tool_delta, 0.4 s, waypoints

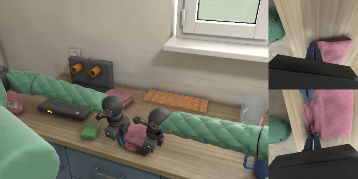R 39 722 807, -21 94 28, 34 -19 92, 6. L -70 725 862, 13 98 13, 61 -18 77, 4. Camera 744, -1 47 88, 100 2 0

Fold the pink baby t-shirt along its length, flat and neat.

R500501501500500500499 L500500501500500499496
